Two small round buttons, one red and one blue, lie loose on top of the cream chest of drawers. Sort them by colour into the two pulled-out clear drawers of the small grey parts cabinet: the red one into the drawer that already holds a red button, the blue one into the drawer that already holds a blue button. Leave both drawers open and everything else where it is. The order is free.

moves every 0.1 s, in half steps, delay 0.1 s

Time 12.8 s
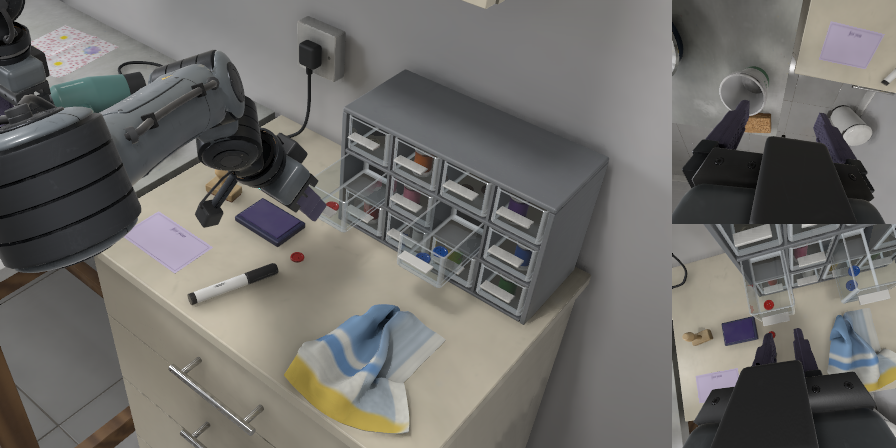C542 R495675451541581542572500431028e457588354 L401663473500600500575500434094e335570503

R474586529508502493500
R488582528507502495500
R496570525
R506554523501500498500
R512538520
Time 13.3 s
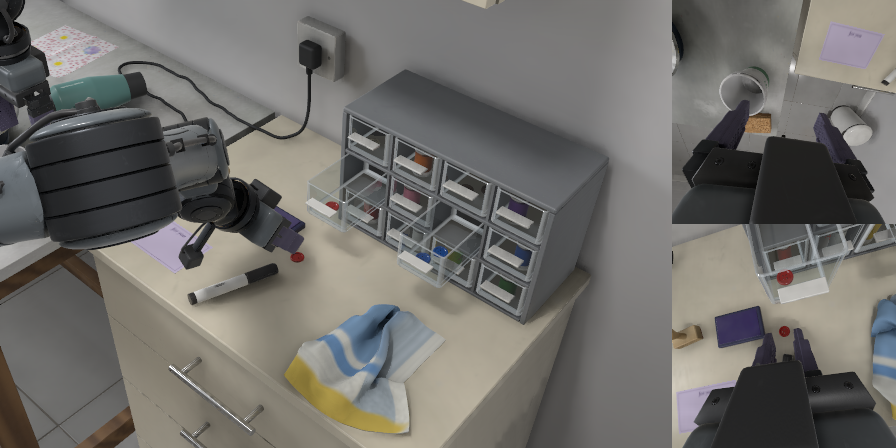C542 R492695459545577545571500429028e462595367 L401663473500600500575500434094e335570502

R509520509
R502506501
hold
hold
R505512507500500500504
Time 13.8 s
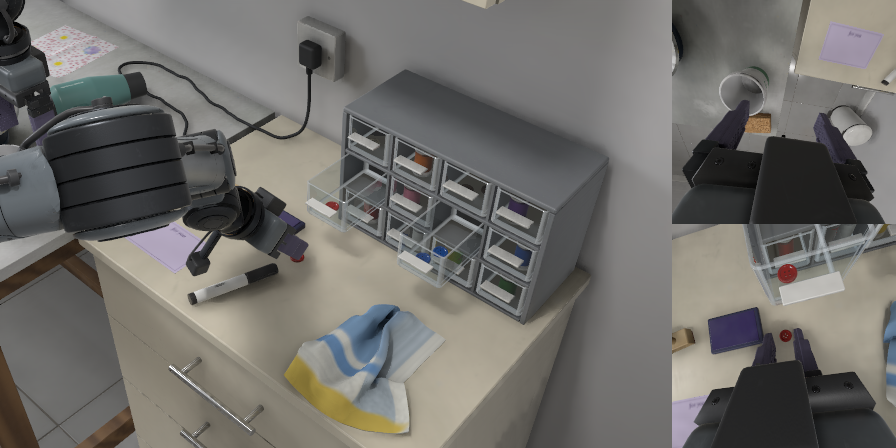C542 R492698460545577545571500429028e462597369 L401663473500600500575500434094e335570503

R512522513
R512524513
R509522509
R506518505
R504512504
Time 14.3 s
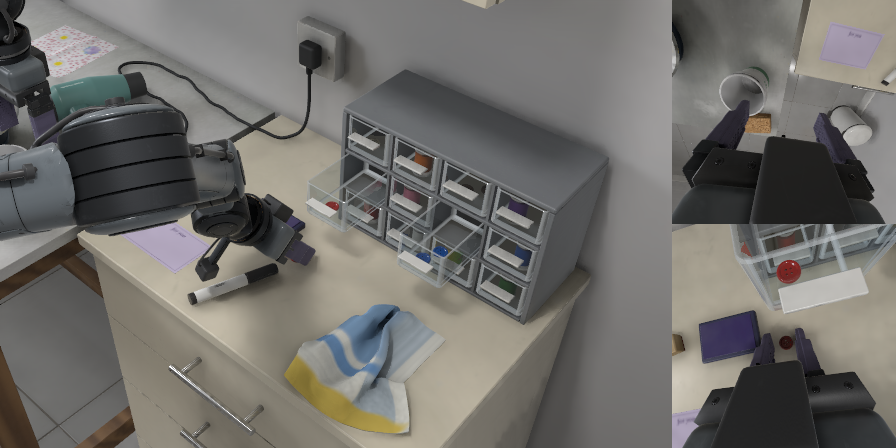C542 R495704462545577545571500429032e463600374 L401663473500600500575500434094e335570503

R503506504
hold
hold
R501506503500500500468
hold
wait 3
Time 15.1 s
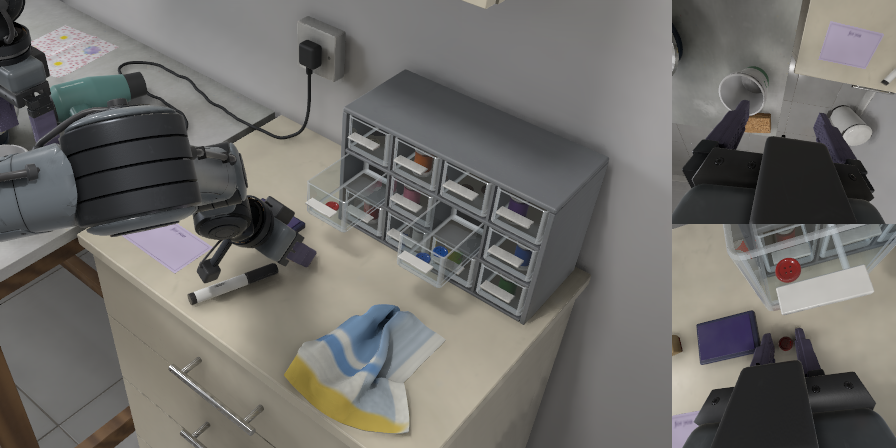C542 R495704463545577545571500429021e463600374 L401663473500600500575500434094e335570503

hold
R500506496500500500500
hold
hold
hold
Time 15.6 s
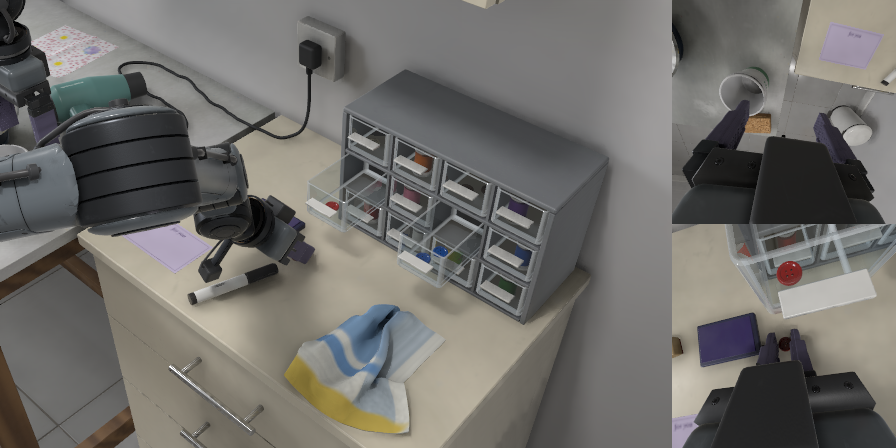C542 R496704463546576546571500429020e463600374 L401663473500600500575500434094e335570503

R487486487
R477462475
R477436475496500503500
R481422479495498506500
R488412487492496507500
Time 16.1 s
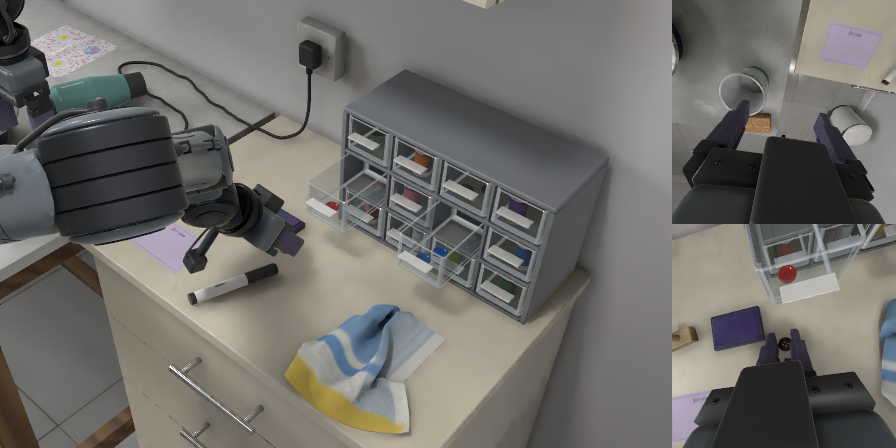C542 R491692458543578545571500430020e461594365 L401663473500600500575500434094e335570503

R497408492492496507500
R507408499491498509500
R519414507489498508500
R541430521489496508500
R560452532492496507500
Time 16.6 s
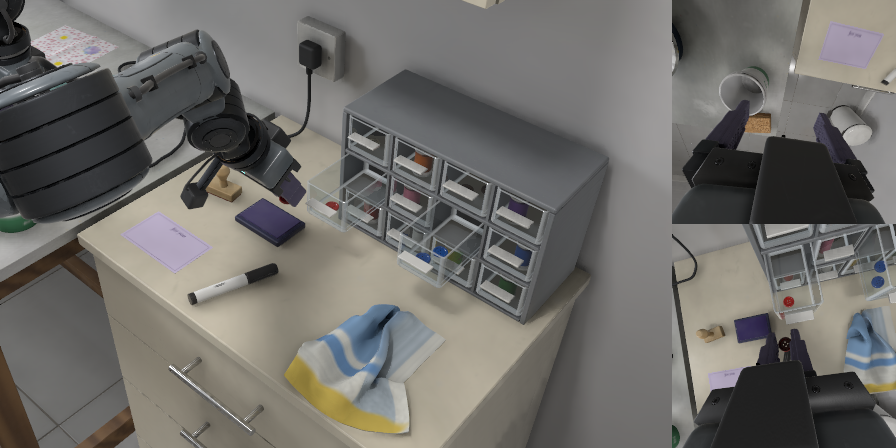C542 R495668459536585539574500433020e456583364 L401663473500600500575500434094e335570503

R567478536495498506500
R566496538496498504500
R554508532
R537510523
R519508512
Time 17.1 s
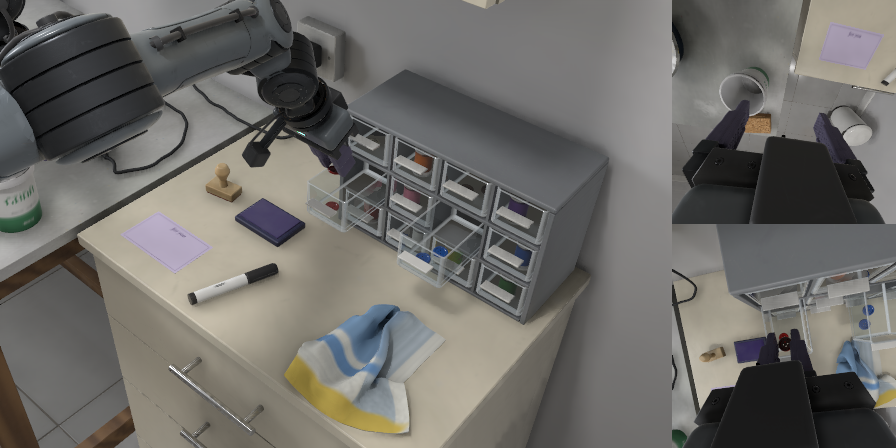C542 R511667468532588536575500434020e457584378 L401663473500600500575500434094e335570502

hold
hold
hold
R504520504
R509540509
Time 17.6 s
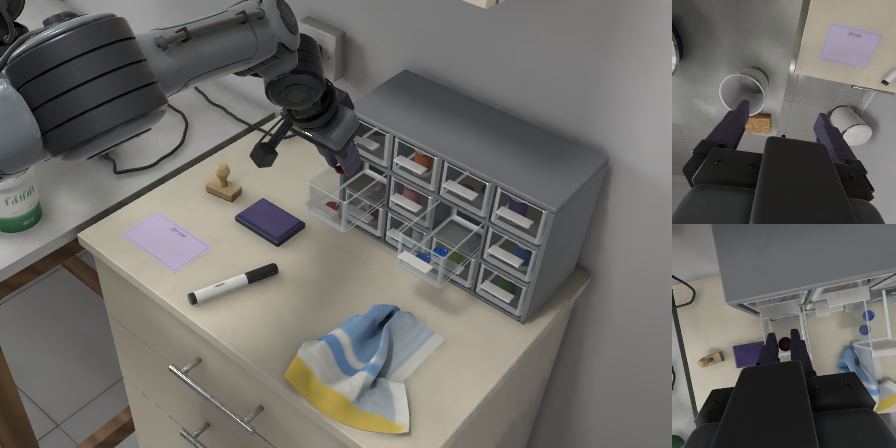C542 R512669469532587536575500434020e457585379 L401663473500600500575500434094e335570503

R510550512
R510548512
R511546510
R509538509
R504528506
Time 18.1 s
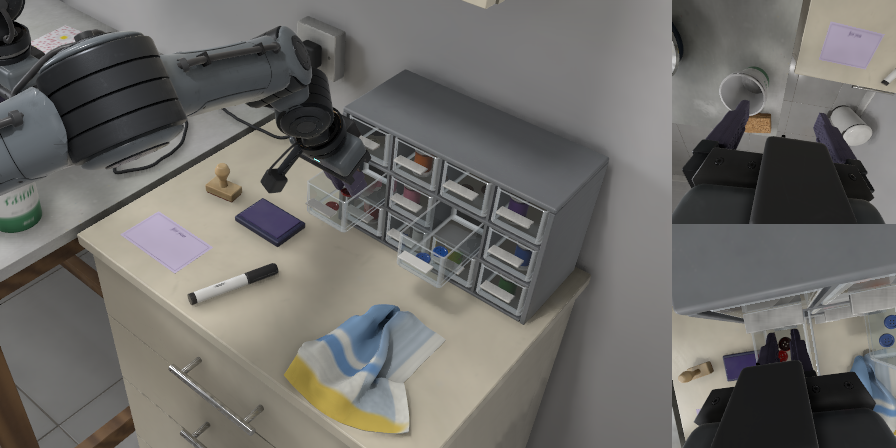C542 R514682472532588536575500434020e459591385 L401663473500600500575500434094e335570503

R501518503
R502510501
hold
hold
R498500499500500500510
R498500499500500500508
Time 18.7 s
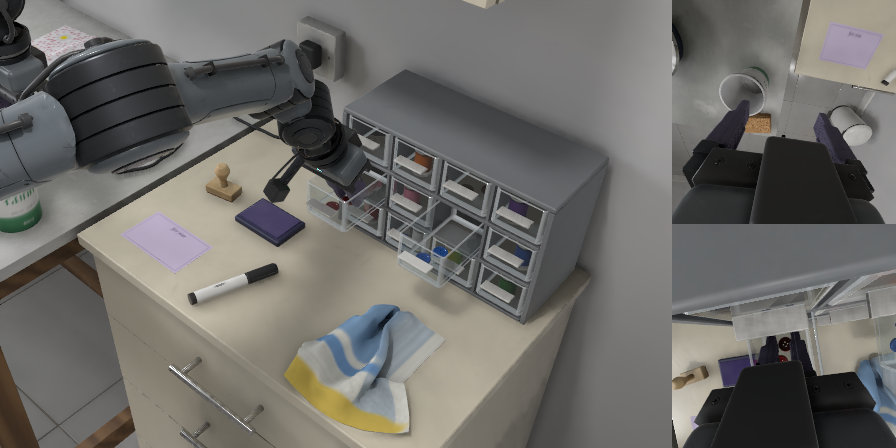C542 R514684472532587536575500434020e460593386 L401663473500600500575500434094e335570503

hold
hold
hold
hold
R501498498
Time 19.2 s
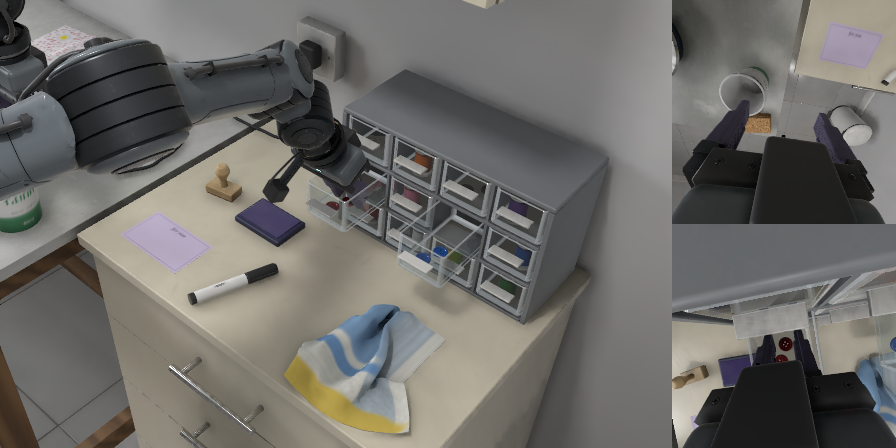C542 R514684472532587536575500434028e460593386 L401663473500600500575500434094e335570503

R497482496
R493464492
R490448488
R488440487
R488444487
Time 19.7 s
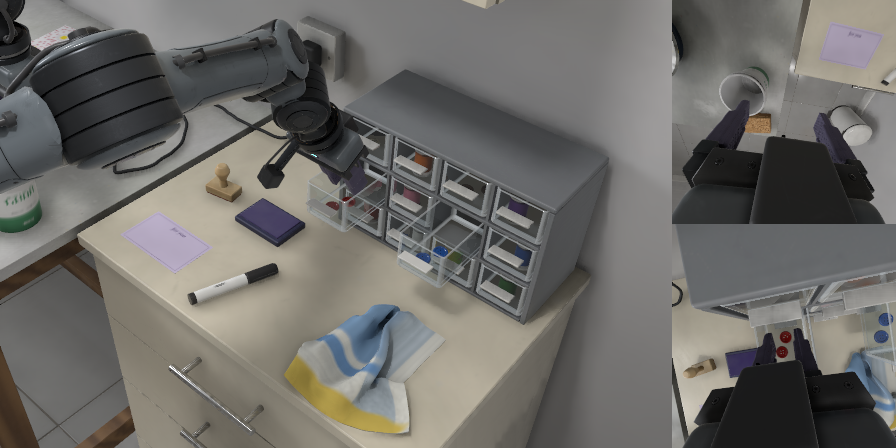C542 R512674470532587537575500434028e458587381 L401663473500600500575500434094e335570503

R490456488
R496476494
R498492499
hold
hold
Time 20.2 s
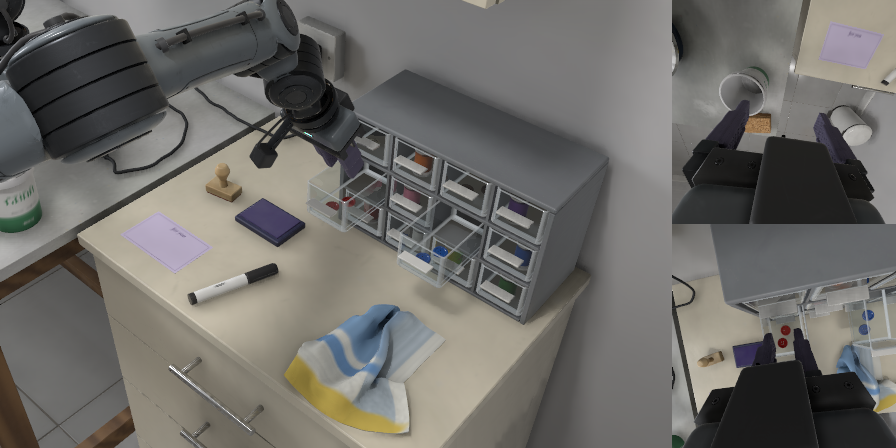C542 R511667468532587536575500434028e457584378 L401663473500600500575500434094e335570503

R488482487500500500540
R476462472500500500540
R465454458500500500540
R456458449499500502540
R450466443499500502540
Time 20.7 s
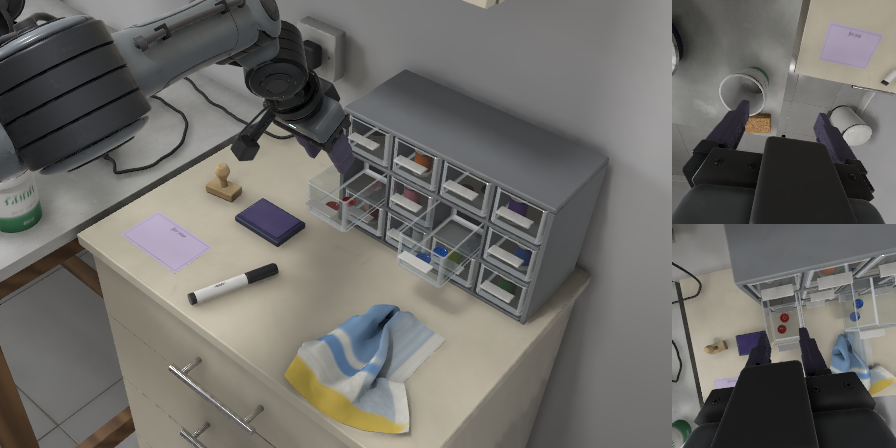C542 R504658460532587536575500434056e454580367 L401663473500600500575500434094e335570503

R448476443500500500538
R454484450
R464488460
R480494478
hold
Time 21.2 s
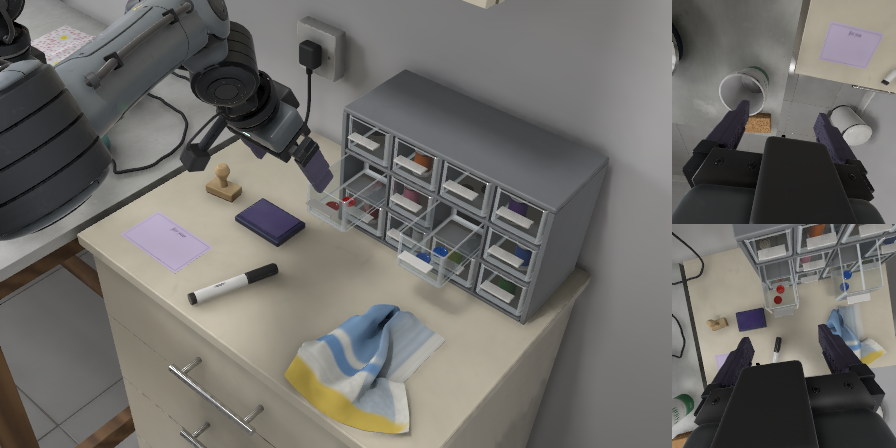C542 R493654448532587537575500434094e451580351 L401663473500600500575500434094e335570503

hold
hold
hold
hold
hold
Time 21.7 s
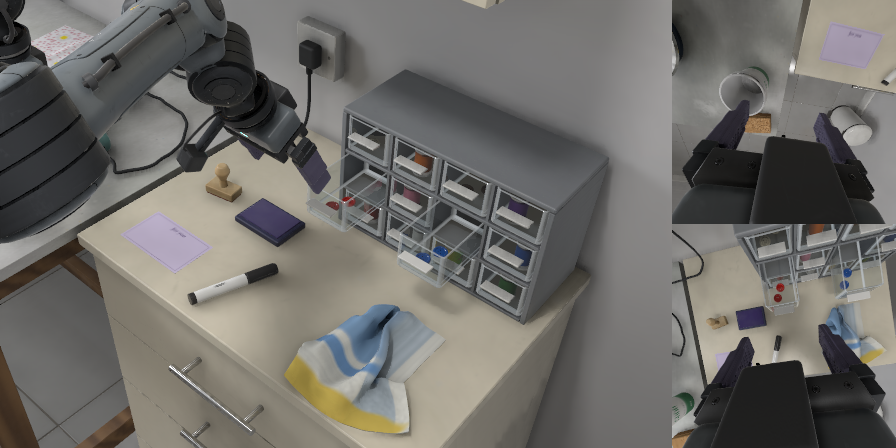C542 R493654448532587536575500434094e451580352 L401663473500600500575500434094e335570503

hold
hold
hold
hold
